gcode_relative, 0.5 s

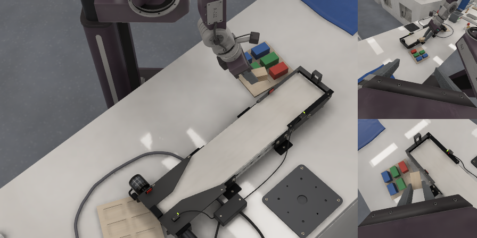R 336 -320 117, 40 14 -90, 32 -95 0, 29. L 413 65 317, -5 -73 -68, -99 11 -4, 110. Camera 282 -1332 1518, -9 52 -85, 100 7 -6

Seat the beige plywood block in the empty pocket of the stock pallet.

T1 G91 G1 X2.6 Y20.8 Z-31.0 A-0.1 B0.3 C13.9 S19.0
